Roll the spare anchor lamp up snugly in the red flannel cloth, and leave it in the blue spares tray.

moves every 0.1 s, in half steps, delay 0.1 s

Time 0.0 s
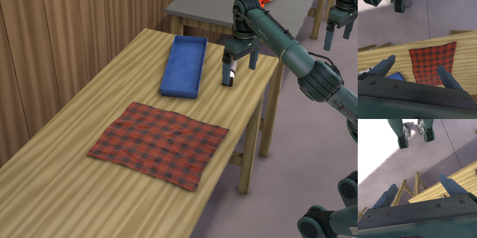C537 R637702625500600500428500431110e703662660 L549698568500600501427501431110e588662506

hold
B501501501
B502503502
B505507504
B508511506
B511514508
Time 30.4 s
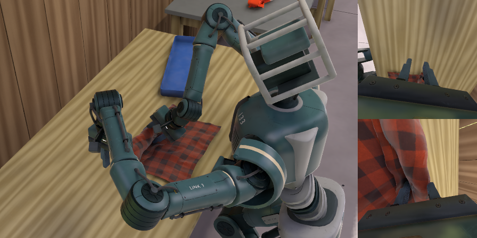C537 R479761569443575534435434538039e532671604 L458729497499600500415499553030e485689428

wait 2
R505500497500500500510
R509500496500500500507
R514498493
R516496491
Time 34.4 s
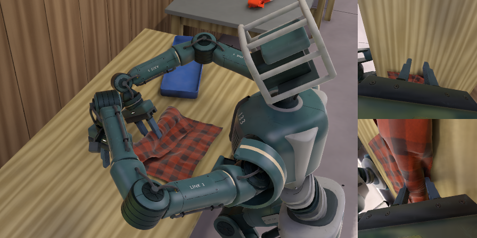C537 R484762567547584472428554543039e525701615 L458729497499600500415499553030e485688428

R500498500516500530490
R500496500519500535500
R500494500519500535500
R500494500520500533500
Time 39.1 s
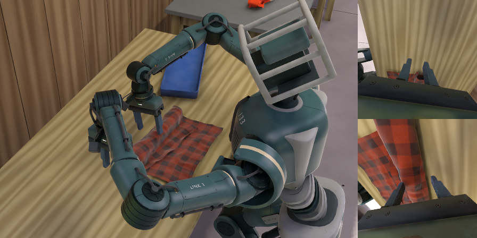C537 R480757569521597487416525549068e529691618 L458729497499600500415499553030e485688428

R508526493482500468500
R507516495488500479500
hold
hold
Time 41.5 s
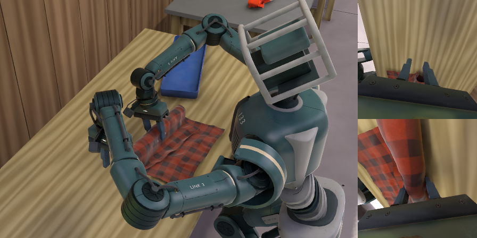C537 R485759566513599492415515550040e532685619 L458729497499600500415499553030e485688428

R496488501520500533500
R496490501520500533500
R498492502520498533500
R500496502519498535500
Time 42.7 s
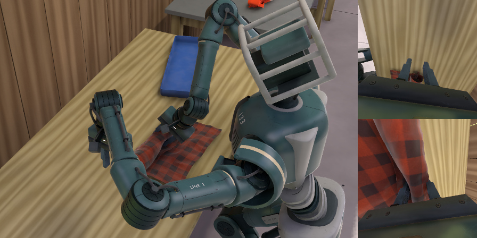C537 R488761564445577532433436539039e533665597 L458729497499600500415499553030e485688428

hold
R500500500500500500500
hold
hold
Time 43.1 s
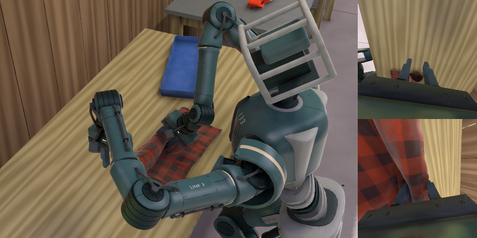C537 R489761564443575533435434538039e532665596 L458729497499600500415499553030e485688428

hold
R504500499500500500510
R509500496500500500507
R514498493
R516496491
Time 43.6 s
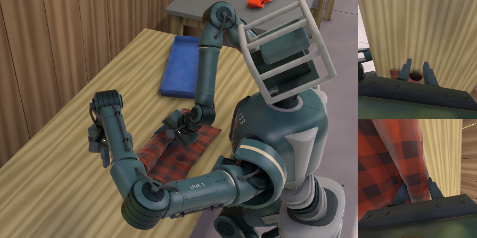C537 R490761563443575533436434538046e532665595 L458729497499600500415499553030e485688428

R511498494
hold
hold
hold
R500498498498500498522
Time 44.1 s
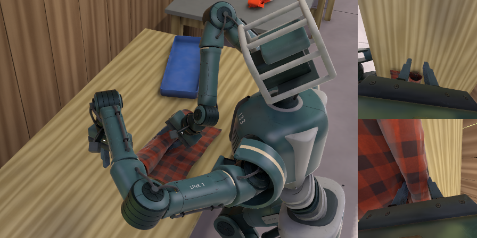C537 R492761562443575533435434538046e533664595 L458729497499600500415499553030e485688428

R505484497493502486500
R509470496485502472500
R509470496481500465500
R505480495479498465500
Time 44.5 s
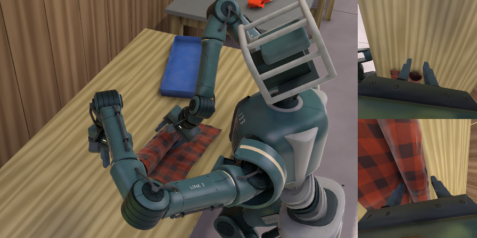C537 R493756561456586526426449544068e537663603 L458729497499600500415499553030e485688428

R500490500479500465500
R495494503479500465500
R491498504481500463500
R491500506481500463500
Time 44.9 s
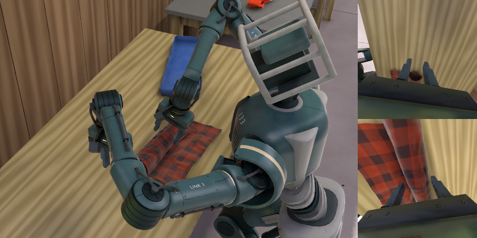C537 R492754562480597512416477550068e539669614 L458729497499600500415499553030e485688428

R491500506481500465500
R492500507479500465500
R493506505481498465500
R493512505481498465500
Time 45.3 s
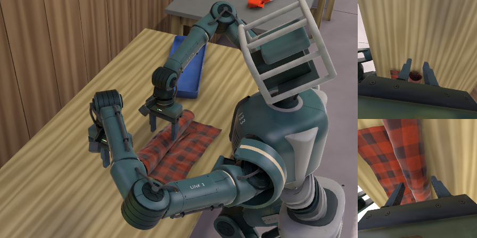C537 R491755563506600497414506551068e536679619 L458729497499600500415499553030e485688428

R496520501481500465500
R500528500481500465500
R505532497481500465500
R509526496482500468500e479546494
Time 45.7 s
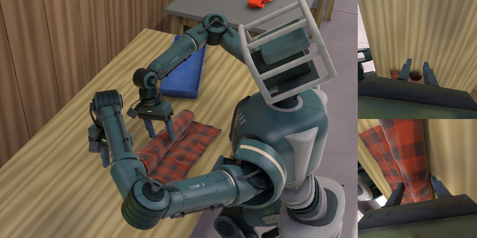C537 R490760563530594482419535547068e530691620 L458729497499600500415499553030e485688428

R507516495488500479500e487526493
hold
hold
hold
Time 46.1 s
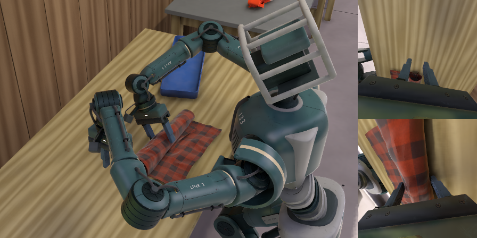C537 R491762562539589477423545545068e529694619 L458729497499600500415499553030e485688428

R504504499493500486460
R509506496485500472460
R507506495488500477460
R507506495496500491460
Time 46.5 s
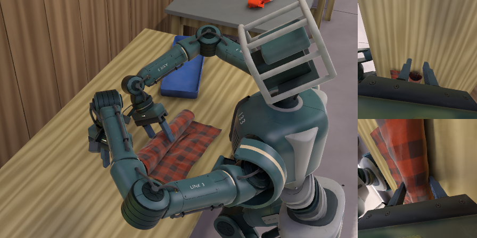C537 R492762562549582471429557542049e527699618 L458729498499600500415499553030e485688428

R505502497503500505490
R500498500507500516490
R500498500512500523490
R500496500516500530490
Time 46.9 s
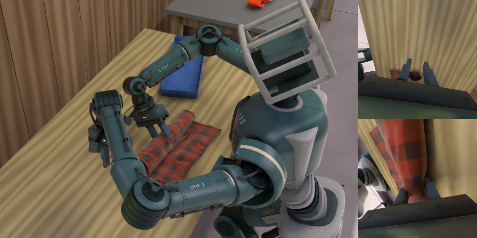C537 R493763561542587475424548544039e528696619 L458729497499600500415499553030e485688428

R500494502520500533500
R498494500519500535500
R498494500519500535500
R500494500518500532500e518450493
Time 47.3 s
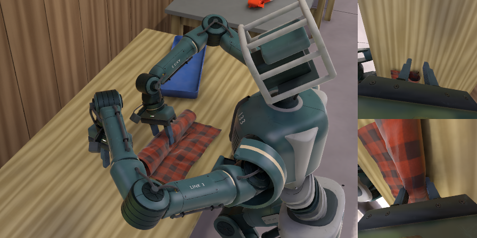C537 R493762562519598489416522549039e532686620 L458729497499600500415499553030e485688428

R500494500518500532500
R500494500518500532500
R500494500519500535500
R500496500519500535500
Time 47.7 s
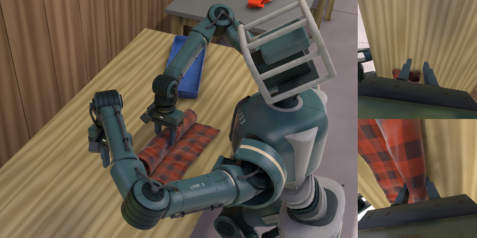C537 R493761562495600503414494551039e536676617 L458729497499600500415499553030e485688428

R500498498520500533500
R500498498518500532500
R500498498518500532500e504458452
R500500500518500532500
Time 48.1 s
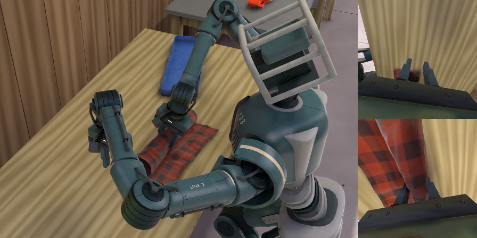C537 R493760561471594517419467548039e537667609 L458729497499600500415499553030e485688428

R500502500519500535500
R500504500519500535500
R500504500520502533500
R500502500518502530500
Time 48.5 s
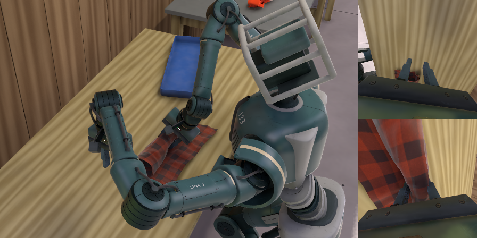C537 R493761562450581530430442541039e534663596 L458729497499600500415499553030e485688428

R500502500510500520500
R500500500
hold
hold
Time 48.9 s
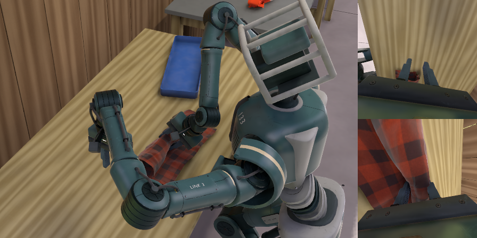C537 R493761562443575533435434538039e533663592 L458729497499600500415499553030e485688428

R505500497500500500510
R509498496502500500507
R514498493
R516496491
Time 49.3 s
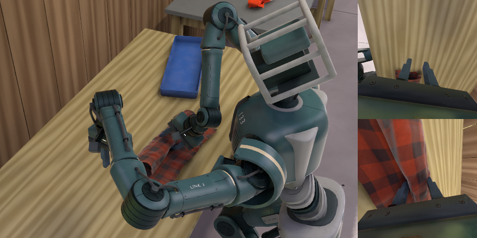C537 R494761561443575534436433538046e533663590 L458729497499600500415499553030e485688428

R511498494
hold
hold
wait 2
R505484497491500486526
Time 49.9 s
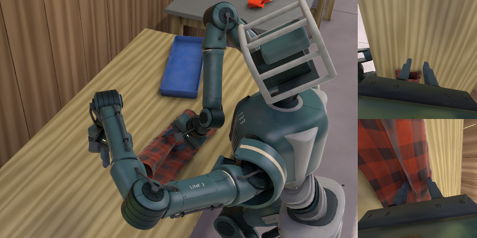C537 R496761560443575534436433538046e533662590 L458729497499600500415499553030e485688428

R509470494484500470500
R507468495479500465500
R502480498479500465500
R493490503479500463500
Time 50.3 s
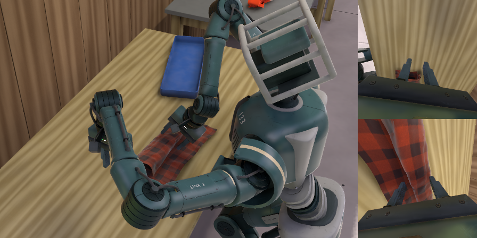C537 R497756559459588524424452545070e539661604 L458729497499600500415499553030e485688428

R488496508481500463500
R486498509481500465500
R486498509481500465500
R484500509481500465500
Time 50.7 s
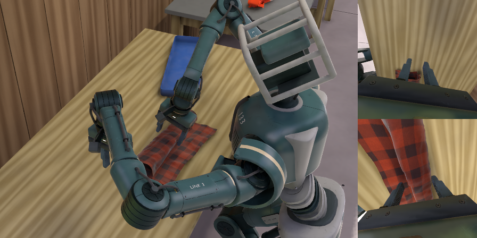C537 R495754560483598510416480550072e539670615 L458729497499600500415499553030e485688428

R486502509481500465500
R488506508479500465500
R491512506479500465500
R495522503481500465500
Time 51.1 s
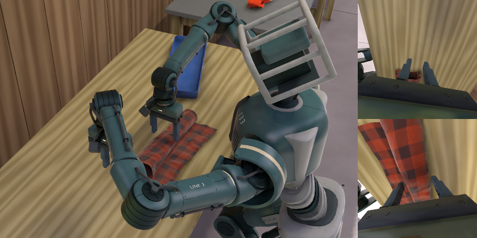C537 R492755562509599494415510551072e535681620 L458729497499600500415499553030e485688428

R500528500481498465500
R507528497481498465500e475550495
R509526494482500468500
R507516495488500479500
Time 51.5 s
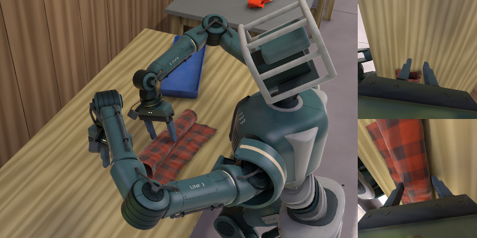C537 R492760562533592480420539547072e530691619 L458729497499600500415499553030e485688428

hold
hold
L500500500
R502502498500500498460
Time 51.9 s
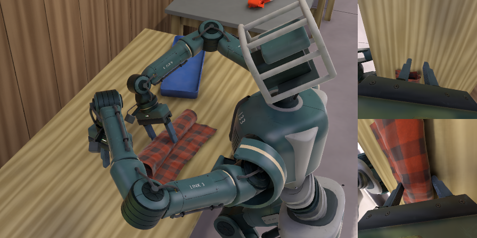C537 R493762561539589477423545545072e529693619 L458729497499600500415499553030e485688428

R512504492493500486460
R521506488487500475460
R516506491488502479490
R509504496495500493490
